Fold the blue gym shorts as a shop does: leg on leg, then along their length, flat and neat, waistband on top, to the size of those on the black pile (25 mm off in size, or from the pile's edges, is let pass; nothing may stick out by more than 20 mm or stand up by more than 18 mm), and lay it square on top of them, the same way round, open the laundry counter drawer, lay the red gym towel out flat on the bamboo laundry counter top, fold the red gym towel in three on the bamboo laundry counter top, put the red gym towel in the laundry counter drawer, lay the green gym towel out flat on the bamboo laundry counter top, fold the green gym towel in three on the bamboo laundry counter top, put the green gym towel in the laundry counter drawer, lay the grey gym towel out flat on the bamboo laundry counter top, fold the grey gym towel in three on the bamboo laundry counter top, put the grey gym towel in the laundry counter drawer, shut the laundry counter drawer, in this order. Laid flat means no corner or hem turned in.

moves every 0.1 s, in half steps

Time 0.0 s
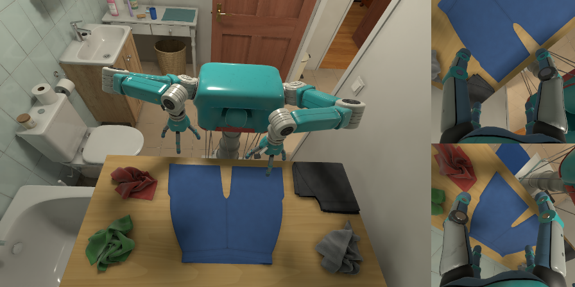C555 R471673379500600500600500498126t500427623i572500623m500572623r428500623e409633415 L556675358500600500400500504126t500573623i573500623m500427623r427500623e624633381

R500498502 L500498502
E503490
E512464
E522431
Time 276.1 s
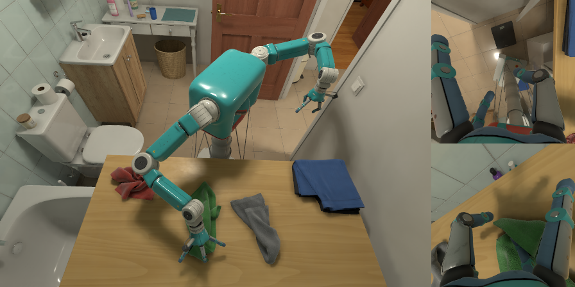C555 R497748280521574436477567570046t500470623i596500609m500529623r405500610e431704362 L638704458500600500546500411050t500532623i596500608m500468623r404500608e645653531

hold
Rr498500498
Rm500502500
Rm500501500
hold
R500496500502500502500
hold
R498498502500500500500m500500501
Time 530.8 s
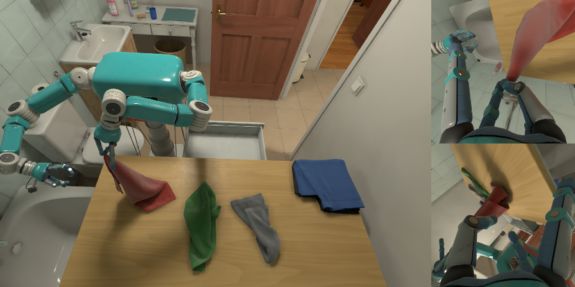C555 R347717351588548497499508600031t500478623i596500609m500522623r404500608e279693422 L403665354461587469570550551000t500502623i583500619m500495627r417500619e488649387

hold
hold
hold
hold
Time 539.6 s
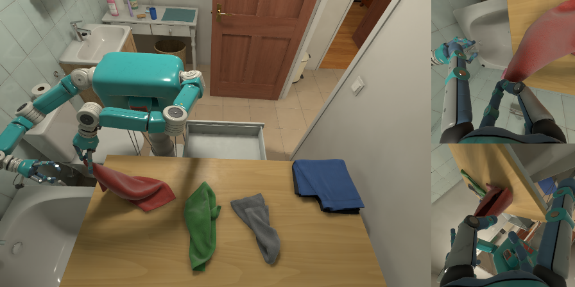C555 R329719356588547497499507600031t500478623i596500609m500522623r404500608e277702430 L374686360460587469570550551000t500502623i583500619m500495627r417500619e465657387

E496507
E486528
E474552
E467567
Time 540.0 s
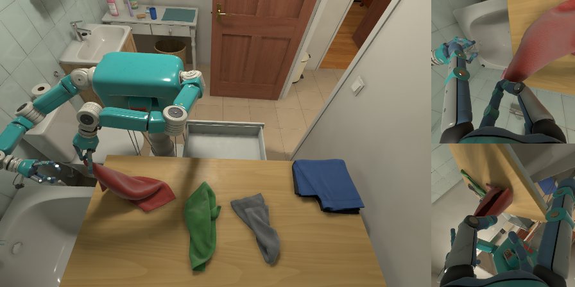C555 R329719356588547497499507600031t500478623i596500609m500522623r404500608e277702430 L374686360460586469570550551000t500502623i583500619m500495627r417500619e465657387

E471559
hold
hold
hold
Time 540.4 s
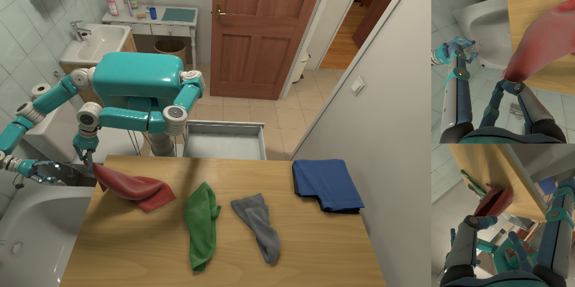C555 R329719356588547497499507600031t500478623i596500609m500522623r404500608e277702430 L374686360460586469570550551000t500502623i583500619m500495627r417500619e465657387

hold
hold
hold
hold
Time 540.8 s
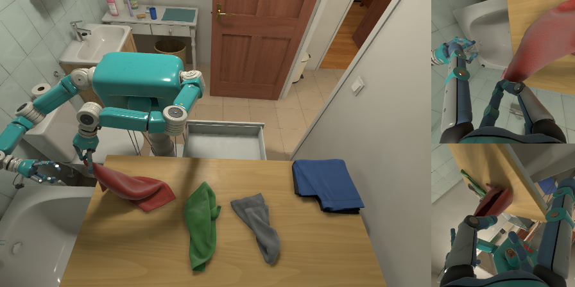C555 R329719356588547497499507600031t500478623i596500609m500522623r404500608e277702430 L374686360460586469570550551000t500502623i583500619m500495627r417500619e465657387

hold
hold
hold
hold
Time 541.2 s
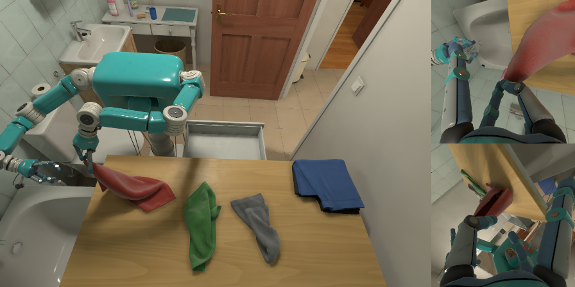C555 R329719356588547497499507600031t500478623i596500609m500522623r404500608e277702430 L374686360460586469570550551000t500502623i583500619m500495627r417500619e465657387

hold
hold
hold
hold
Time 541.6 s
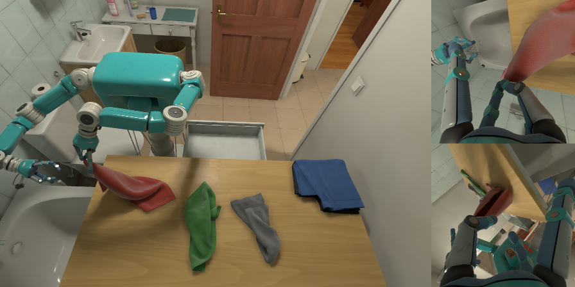C555 R329719356588547497499507600031t500478623i596500609m500522623r404500608e277702430 L374686360460586469570550551000t500502623i583500619m500495627r417500619e465657387

hold
hold
hold
hold
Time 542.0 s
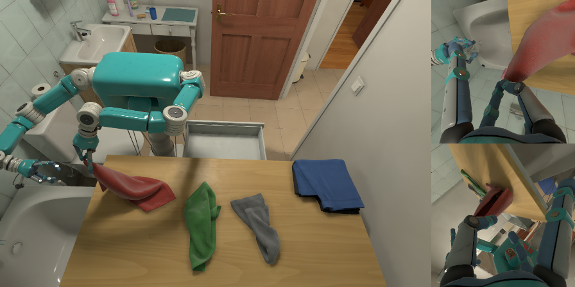C555 R329719356588547497499507600031t500478623i596500609m500522623r404500608e277702430 L374686360460587469570550551000t500502623i583500619m500495627r417500619e465657387

hold
hold
hold
hold
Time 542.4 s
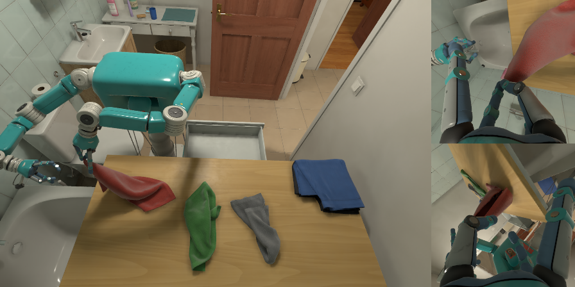C555 R329719356588547497499507600031t500478623i596500609m500522623r404500608e277702430 L374686360460587469570550551000t500502623i583500619m500495627r417500619e465657387

hold
hold
hold
hold
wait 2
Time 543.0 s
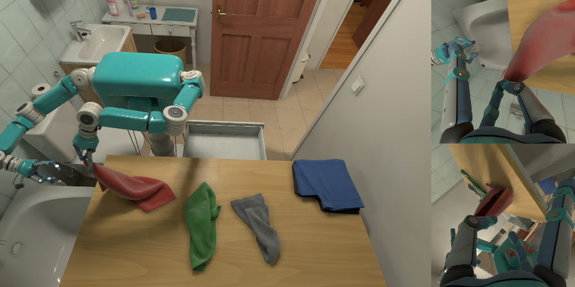C555 R329719356588547497499507600031t500478623i596500609m500522623r404500608e277702430 L374686360460586469570550551000t500502623i583500619m500495627r417500619e465657387

hold
hold
hold
hold
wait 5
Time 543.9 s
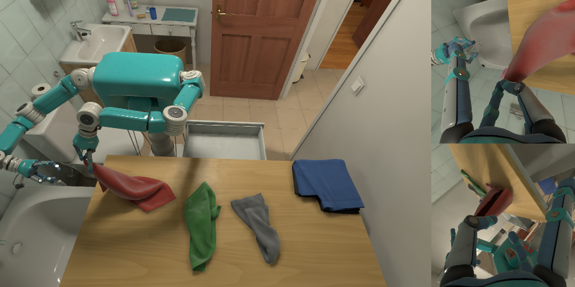C555 R329719356588547497499507600031t500478623i596500609m500522623r404500608e277702430 L374686360460587469570550551000t500502623i583500619m500495627r417500619e465657387

hold
hold
hold
hold
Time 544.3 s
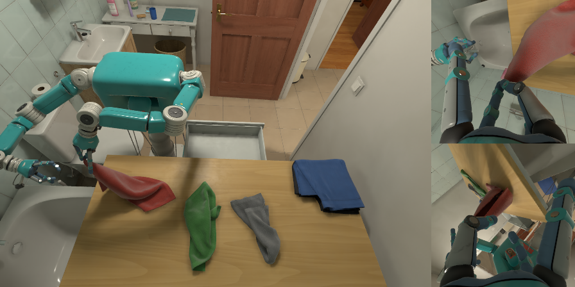C555 R329719356588547497499507600031t500478623i596500609m500522623r404500608e277702430 L374686360460587469570550551000t500502623i583500619m500495627r417500619e465657387

hold
hold
R504500499503502508500 L512500500
R508502497508504513500 L522506501
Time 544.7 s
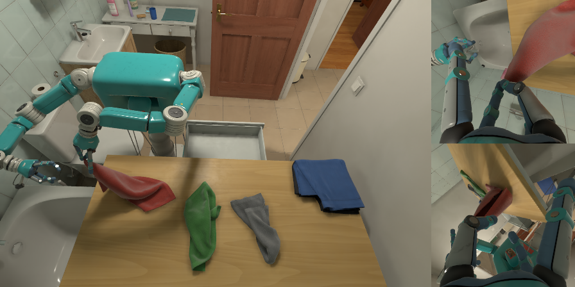C555 R329719356587549498499506600031t500478623i596500609m500522623r404500608e277702430 L375686360460586469570550551000t500502623i583500619m500495627r417500619e466657386

R511502495510506515500 L531510502
R513502494510508517500 L532510502
R513502494510508519500 L534510502500500498500
R513502494511508521500 L537514503
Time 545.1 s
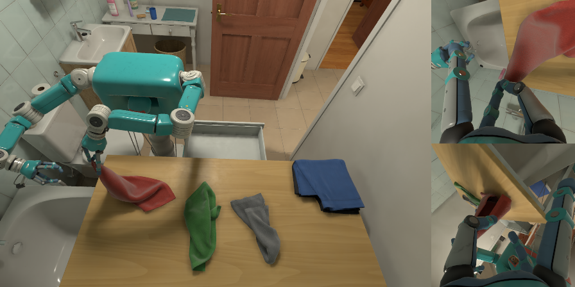C555 R332721355580560498504499600031t500478623i596500609m500522623r404500608e278699427 L382689360461587469570550551000t500502623i583500619m500495627r417500619e473659385

R516504496511508521500 L537516503
R518504496510510519500 L538518501
R517504494510510519500 L538520501
R520504496510510517500 L539524503
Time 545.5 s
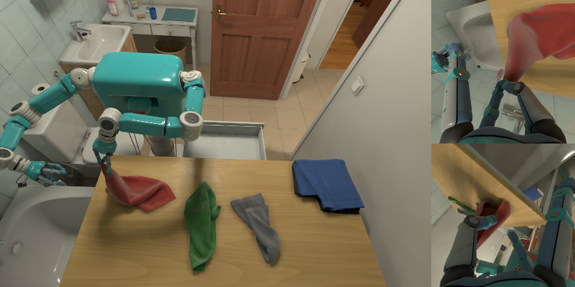C555 R335723353570571498512491599031t500478623i596500609m500522623r404500608e279695424 L390693360461587469570550551000t500502623i583500619m500495627r417500619e482662384

R520504496508510517500 L541526503
R520504496508510517500 L541526503
R522504495508512517500 L539526503
R522504497508512519500 L539528503
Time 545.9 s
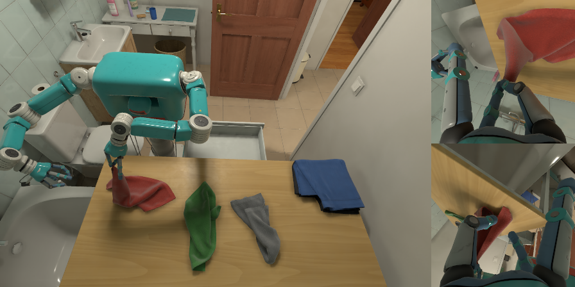C555 R339724352560580498521487597031t500478623i596500609m500522623r404500608e281693420 L399700360461587469570550551000t500502623i583500619m500495627r417500619e491666385

R522504497510510519500 L539530503
R524506495510508519500 L536530501
R523506493510508519500 L534530502
R522506495512508517500 L534530502
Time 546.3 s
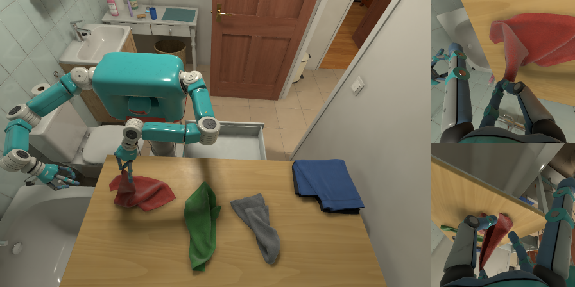C555 R344726350548588501530483594031t500478623i596500609m500522623r404500608e285691414 L407707360461587469570550551000t500502623i583500619m500495627r417500619e499671386

R522506495512508517500 L535528504
R522506497510508517500 L531528504
R520504497510508517500 L529528502
R520504497510508517500 L526528501
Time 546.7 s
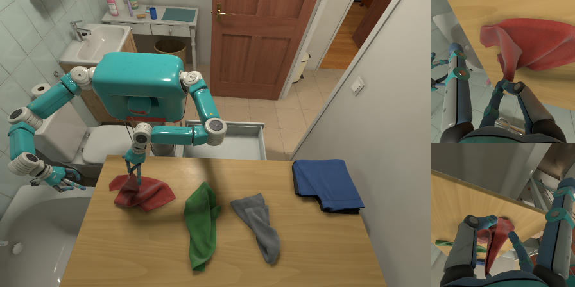C555 R348729349536593506538479590031t500478623i596500609m500522623r404500608e291689408 L414714361461587469570550551000t500502623i583500619m500495627r417500619e506675388

R520504496510506515500e529484472 L527526503
R520506496510506513500e527488476 L525524503
R518504498508506513500 L520524501
R514502498507504511500 L516520502
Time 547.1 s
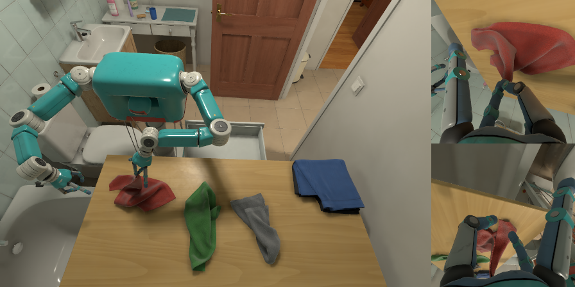C555 R352730348526596512545477586031t500478623i596500609m500522623r404500608e297687402 L419720360461587469570550551000t500502623i583500619m500495627r417500619e511678390

R508500501 L510510503
hold
hold
hold
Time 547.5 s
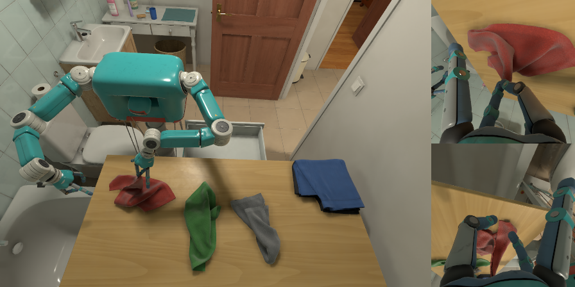C555 R353731348524596513546477586031t500478623i596500609m500522623r404500608e299686401 L420721360461587469570550551000t500502623i583500619m500495627r417500619e513679391

hold
hold
R517502506499504504500
R534508512499508508500
R544512515498510512500
